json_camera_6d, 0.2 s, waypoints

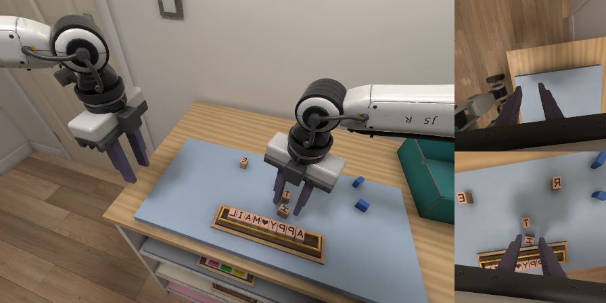R 136 116 505, 0 70 71, 81 42 -42, 38. L -197 38 486, 0 71 71, 32 -67 67, 38. Base. Camera 511, 0 -71 -71
{"right": {"position": [0.136, 0.116, 0.505], "rotation": [0.589, -0.575, 0.568, 0.808, 0.416, -0.417], "gripper": 0.038}, "left": {"position": [-0.197, 0.038, 0.486], "rotation": [-0.947, -0.227, 0.228, 0.322, -0.671, 0.668], "gripper": 0.038}, "base": [0.000, 0.000, 0.000]}

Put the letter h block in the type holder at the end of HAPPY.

{"right": {"position": [0.135, 0.126, 0.517], "rotation": [0.590, -0.574, 0.568, 0.807, 0.417, -0.418], "gripper": 0.038}, "left": {"position": [-0.197, 0.038, 0.487], "rotation": [-0.947, -0.227, 0.228, 0.322, -0.670, 0.669], "gripper": 0.038}, "base": [0.000, 0.000, 0.000]}
